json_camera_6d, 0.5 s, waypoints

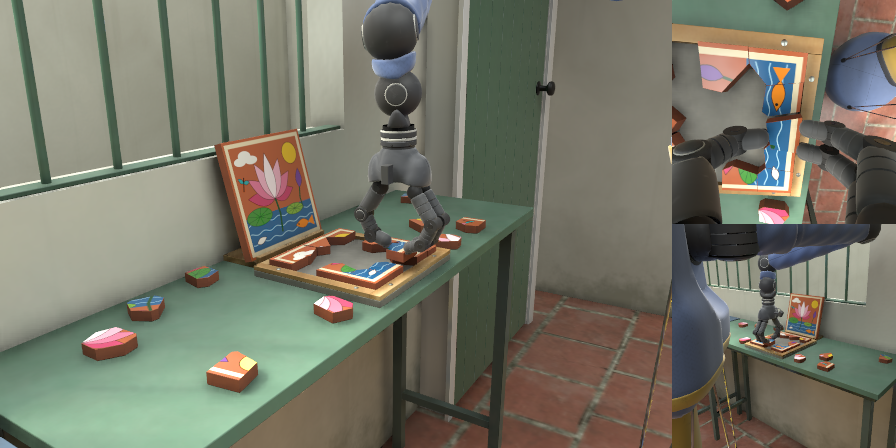R 111 41 1041, 4 96 27, 83 12 -54, 33, tips 0 -29 159, 15 27 160, -15 26 160. Base. Camera 1189, -2 -96 -28
{"arm": {"position": [0.111, 0.041, 1.041], "rotation": [0.553, -0.250, 0.795, 0.832, 0.120, -0.541], "gripper": 0.033, "thumb": [0.000, -0.029, 0.159], "index": [0.015, 0.027, 0.160], "middle": [-0.015, 0.026, 0.160]}, "base": [0.000, 0.000, 0.000]}

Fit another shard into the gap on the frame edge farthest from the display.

{"arm": {"position": [0.111, 0.049, 1.042], "rotation": [0.549, -0.259, 0.794, 0.834, 0.112, -0.540], "gripper": 0.019, "thumb": [0.000, -0.022, 0.155], "index": [0.015, 0.021, 0.158], "middle": [-0.015, 0.020, 0.158]}, "base": [0.000, 0.000, 0.000]}
